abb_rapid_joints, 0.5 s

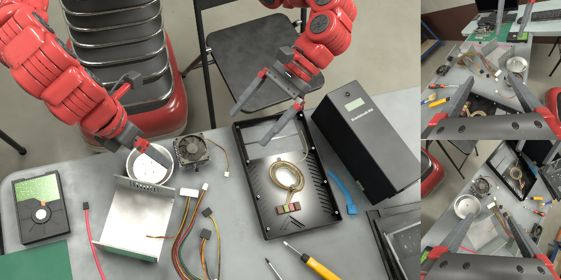R joints -34 15 31 17 72 -35 78, 651 -15 198, 15 44 -88, 79 48 37, 80. L joints 31 12 1 22 63 -37 109, 647 189 211, 41 -70 -58, -90 -40 -15, 80. Torso joints 701. Camera 962 -63 991, -36 19 -91, 27 96 10
T_ROB_R: MoveAbsJ [-33.8,14.9,30.6,17.3,72.1,-35.2,77.9], vmax, fine, tool0;
T_ROB_R: g_MoveTo 80.0;
T_ROB_L: MoveAbsJ [31.1,12.2,1.2,22.1,62.6,-36.6,108.7], vmax, fine, tool0;
T_ROB_L: g_MoveTo 80.0;
Set_torso [701.5];

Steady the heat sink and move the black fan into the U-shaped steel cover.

T_ROB_R: MoveAbsJ [-35.3,13.8,30.1,15.9,80.9,-33.7,95.9], vmax, fine, tool0;
T_ROB_L: MoveAbsJ [21.8,14.1,5.7,17.9,63.4,-38.3,96.1], vmax, fine, tool0;
